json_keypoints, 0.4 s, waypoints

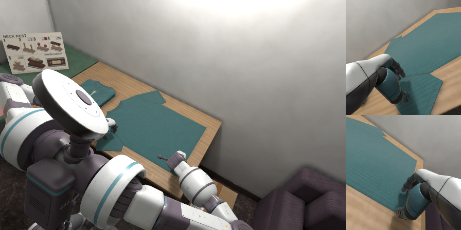R 531 -251 832, -1 0 -100, 100 2 -1, 55, tips 21 20 153, 29 96 155, 6 95 154. L 480 226 846, 1 0 -100, -100 -1 -1, 51, tips 22 -22 154, 29 -94 155, 6 -93 155. Base. Camera -182 -416 2027, 65 24 -72, 48 -86 15
{"right": {"points": [533.1, -251.5, 952.4, 493.9, -251.8, 832.9, 569.0, -250.3, 831.9], "thumb": [21.0, 19.7, 153.1], "index": [29.4, 95.8, 154.8], "middle": [6.2, 94.7, 154.4]}, "left": {"points": [479.4, 226.4, 965.5, 444.9, 225.9, 845.3, 515.6, 226.5, 845.8], "thumb": [21.6, -22.0, 153.7], "index": [29.3, -93.7, 154.9], "middle": [6.2, -92.7, 154.8]}, "base": [0.0, 0.0, 0.000]}

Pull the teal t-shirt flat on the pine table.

{"right": {"points": [533.2, -251.4, 945.2, 501.1, -251.6, 825.6, 562.0, -250.4, 824.8], "thumb": [21.2, 26.1, 153.1], "index": [29.4, 86.4, 154.8], "middle": [6.2, 86.4, 154.4]}, "left": {"points": [453.7, 232.7, 953.9, 425.0, 232.4, 833.7, 483.6, 232.9, 834.0], "thumb": [21.6, -28.3, 152.7], "index": [29.3, -86.6, 153.9], "middle": [6.2, -87.1, 153.8]}, "base": [-0.1, 0.0, 0.000]}
